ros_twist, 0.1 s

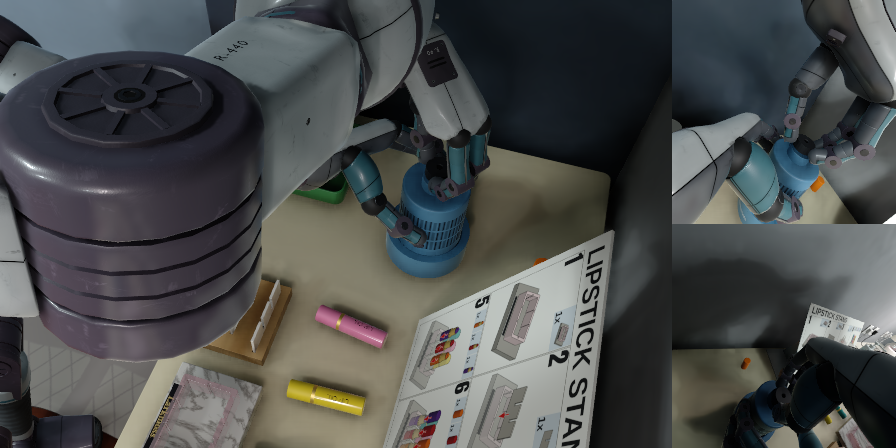R 746 -1 166, 0 0 -100, 35 -94 0, 22, tips 22 36 153, 34 80 154, 9 77 154. L 746 1 90, 69 -50 -52, -60 -80 -1, 73, tips 22 -10 153, 34 -104 155, 9 -104 155. Base. Camera 565 -497 785, 8 57 -82, 99 -13 0

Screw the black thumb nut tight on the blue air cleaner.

right_twist: {linear: {x: 0.000, y: 0.003, z: 0.006}, angular: {x: -0.05, y: 0.00, z: 0.95}}
right_gripper: {position: 0.023}
right_thumb: {thumb_x: 0.000, thumb_y: 0.000, thumb_z: 0.000}
right_index: {index_x: 0.000, index_y: 0.000, index_z: 0.000}
right_middle: {middle_x: 0.000, middle_y: 0.000, middle_z: 0.000}
left_twist: {linear: {x: 0.000, y: 0.000, z: 0.000}, angular: {x: 0.00, y: 0.00, z: 0.00}}
left_gripper: {position: 0.058}
left_thumb: {thumb_x: 0.000, thumb_y: 0.000, thumb_z: 0.000}
left_index: {index_x: 0.000, index_y: 0.000, index_z: 0.000}
left_middle: {middle_x: 0.000, middle_y: 0.000, middle_z: 0.000}
cmd_vel: {linear: {x: 0.000, y: 0.000}, angular: {z: 0.00}}
